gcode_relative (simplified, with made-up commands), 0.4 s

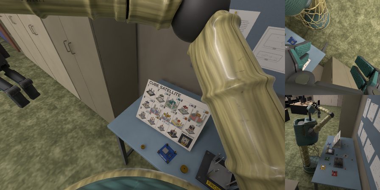R 252 431 518, 0 0 -100, 0 100 0, 112. Base. Camera 130 25 745, 70 22 -68, 30 -95 0

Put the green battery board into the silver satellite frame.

M100 (base) 0.0 0.0 -13.2
